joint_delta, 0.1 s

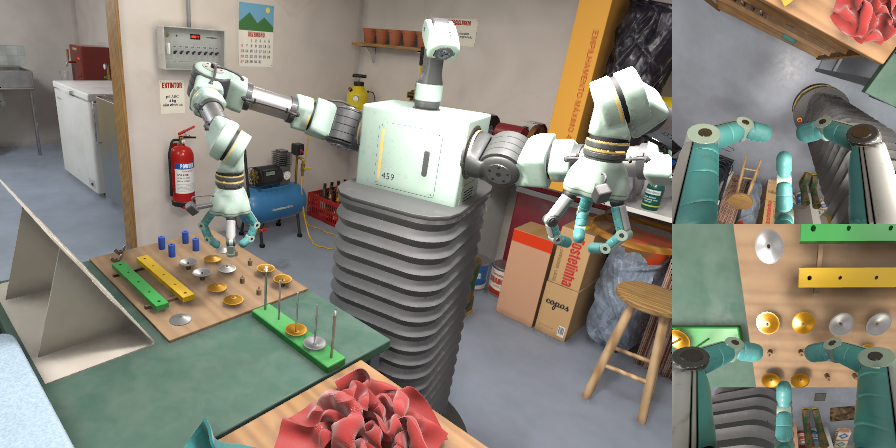R joints 114 46 -123 114 -105 83 -8, 449 -244 947, 0 0 -100, -69 -72 0, 50, tips 0 -33 133, 28 17 134, -28 16 134. L joints 148 78 -120 119 -121 139 -63, 323 421 1118, 0 0 -100, 64 -77 0, 31, tips 0 23 132, 20 -12 133, -20 -12 133. Torso joints 357. Base. Camera 1163 463 1410, -80 -49 -36, -54 84 8

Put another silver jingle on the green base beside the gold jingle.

R480575461496460476444501t500500500i500500500m500500500 L500500500500500500500501t500500500i500500500m500500500 B500500500
